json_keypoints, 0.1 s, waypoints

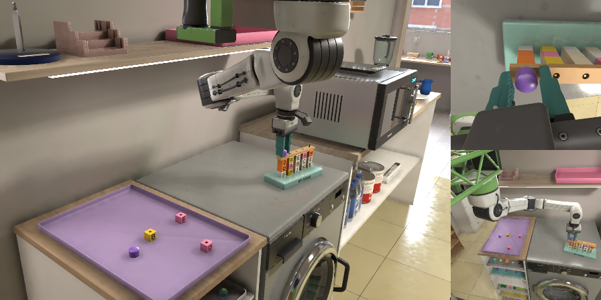R 637 -430 128, 1 0 -100, 9 -100 1, 33. Base. Camera -82 704 624, 62 -70 -35, -75 -67 3
{"arm": {"points": [635.8, -429.7, 247.5, 634.6, -403.6, 127.4, 639.1, -456.8, 127.6]}, "base": [0.0, 0.0, 0.000]}

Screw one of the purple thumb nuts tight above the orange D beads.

{"arm": {"points": [634.9, -429.6, 248.4, 626.5, -404.9, 128.3, 645.3, -454.9, 128.6]}, "base": [0.0, 0.2, 0.000]}
